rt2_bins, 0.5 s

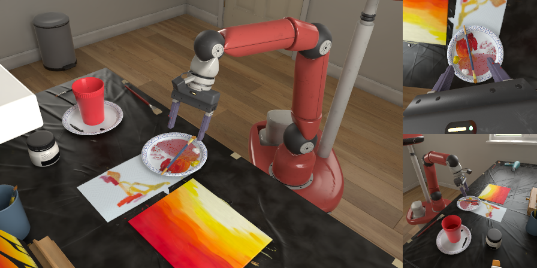R 311 -394 837, 28 -23 -93, -44 -89 9, 76. Camera 1085 -373 1445, -78 2 -63, -1 100 4

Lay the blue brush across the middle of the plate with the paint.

0 120 135 157 128 128 128 0
